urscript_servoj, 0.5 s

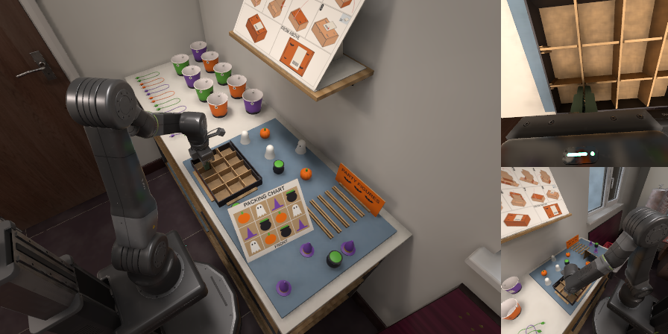R joints -48 28 102 0 50 48, 380 252 45, 1 0 -100, 0 -100 0, 2. Torso joints 373. Base. Camera 184 -447 883, 31 55 -78, 84 -54 -4
servoj([-0.8294, 0.4811, 1.7842, -0.0076, 0.8711, 0.8361])
rq_move(250)
set_torso([0.373])
set_base([0.000, 0.000, 0.0000])

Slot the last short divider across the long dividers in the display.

servoj([-0.8266, 0.4839, 1.7797, 0.0011, 0.8792, 0.8275])
rq_move(201)
set_base([0.000, 0.000, -0.0001])
